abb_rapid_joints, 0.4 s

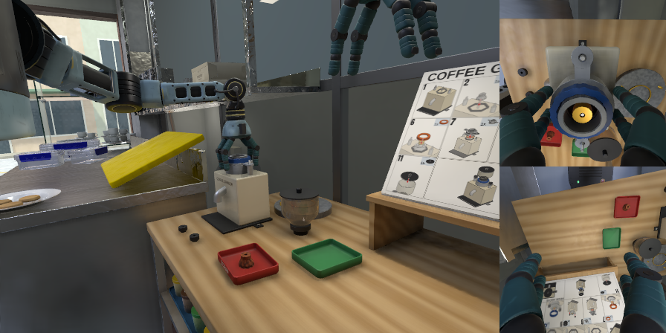R joints 98 12 -74 57 -93 109 136, 564 -78 389, 0 0 -100, 0 100 0, 112, tips 19 -66 131, 19 66 131, -19 66 131, -19 -66 131. L joints 62 59 -60 72 -105 91 19, 529 434 177, 0 0 -100, 99 16 0, 83, tips 19 50 131, 19 -49 131, -19 -50 131, -19 50 131. Torso joints 739. Base. Camera 256 -387 324, 35 92 -18, 93 -36 -6
T_ROB_R: MoveAbsJ [98.2,11.9,-74.3,57.0,-92.8,109.0,135.8], vmax, fine, tool0;
T_ROB_R: g_MoveTo 111.7;
T_ROB_R: Set_thumb [18.6,-65.8,131.2];
T_ROB_R: Set_index [18.6,65.7,131.2];
T_ROB_R: Set_middle [-18.6,65.7,131.2];
T_ROB_R: Set_ring [-18.6,-65.7,131.2];
T_ROB_L: MoveAbsJ [61.9,58.7,-59.8,72.2,-105.1,90.6,18.7], vmax, fine, tool0;
T_ROB_L: g_MoveTo 83.0;
T_ROB_L: Set_thumb [19.2,49.8,131.0];
T_ROB_L: Set_index [18.6,-49.5,131.4];
T_ROB_L: Set_middle [-18.6,-50.4,131.3];
T_ROB_L: Set_ring [-18.6,49.7,131.5];
Set_torso [738.6];
Set_base [0.0,0.0,0.0];

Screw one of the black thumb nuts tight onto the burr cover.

T_ROB_R: MoveAbsJ [98.2,11.9,-74.3,57.1,-92.7,109.0,135.8], vmax, fine, tool0;
T_ROB_L: MoveAbsJ [63.4,59.3,-59.2,73.3,-104.7,92.9,19.1], vmax, fine, tool0;
T_ROB_L: g_MoveTo 84.1;
T_ROB_L: Set_thumb [18.2,49.8,131.0];
T_ROB_L: Set_index [18.6,-49.9,131.4];
T_ROB_L: Set_middle [-18.6,-49.9,131.3];
T_ROB_L: Set_ring [-18.6,50.0,131.5];
Set_base [-0.1,0.0,0.0];
